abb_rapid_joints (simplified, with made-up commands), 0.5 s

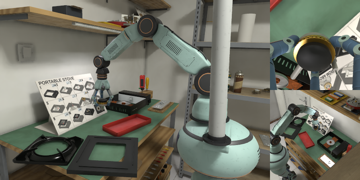R joints 0 42 82 -1 51 -11, 585 -3 115, 0 -2 -100, 98 21 0, 61, tips 0 -40 146, 32 19 146, -34 19 146. Torso joints 314. Base. Camera -96 848 443, 46 -86 -22, -88 -48 4
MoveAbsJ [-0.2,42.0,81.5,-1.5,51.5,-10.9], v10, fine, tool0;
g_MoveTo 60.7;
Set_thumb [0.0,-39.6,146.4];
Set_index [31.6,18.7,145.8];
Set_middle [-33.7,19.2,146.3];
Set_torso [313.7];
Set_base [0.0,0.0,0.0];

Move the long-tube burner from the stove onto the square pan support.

MoveAbsJ [-13.8,44.7,80.0,-3.2,50.9,-1.5], v300, fine, tool0;
g_MoveTo 45.8;
Set_thumb [0.0,-16.7,139.4];
Set_index [5.9,3.9,134.5];
Set_middle [-6.5,0.4,135.2];
Set_base [0.0,-0.1,0.0];
